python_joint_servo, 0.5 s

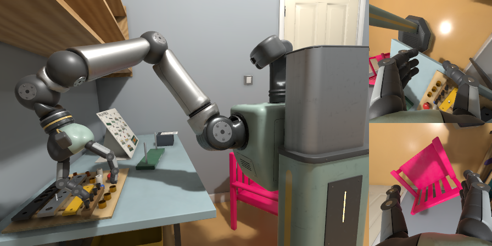R joints -18 141 18 96 -74 46 30, 485 -429 134, 0 0 -100, 0 100 0, 126, tips 0 -75 145, 23 74 147, 0 74 147, -23 74 147. L joints 163 26 60 102 42 78 14, -52 587 147, -12 -41 -90, -17 90 -39, 50, tips 0 35 145, 23 -33 147, 0 -33 147, -23 -33 147. Torso joints 445. Base. Camera -491 492 338, 95 -26 -15, -27 -96 -6
right.servo_j([-0.314, 2.460, 0.309, 1.681, -1.289, 0.808, 0.521])
right.gripper.move(0.126)
right.move_thumb(0.000, -0.075, 0.145)
right.move_index(0.023, 0.074, 0.147)
right.move_middle(0.000, 0.074, 0.147)
right.move_ring(-0.023, 0.074, 0.147)
left.servo_j([2.843, 0.457, 1.054, 1.783, 0.736, 1.355, 0.250])
left.gripper.move(0.050)
left.move_thumb(0.000, 0.035, 0.145)
left.move_index(0.023, -0.033, 0.147)
left.move_middle(0.000, -0.033, 0.147)
left.move_ring(-0.023, -0.033, 0.147)
torso.move(0.445)
base.move(0.000, 0.000, 0.000)

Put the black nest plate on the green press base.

left.servo_j([2.885, 0.502, 1.316, 1.600, 0.694, 1.293, 0.393])
